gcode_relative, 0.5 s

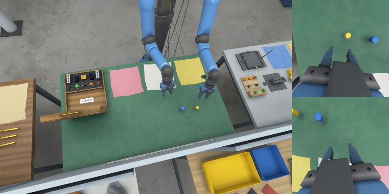R 577 -115 113, 36 11 -93, 29 -96 0, 51. L 646 152 109, 34 -5 -94, -16 -99 0, 46. Base. Camera 934 -427 1166, -32 13 -94, 19 98 7

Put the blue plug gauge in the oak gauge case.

T2 G91 G1 X41.5 Y-22.7 Z-24.1
M100 (base) 0.1 0.5 0.0
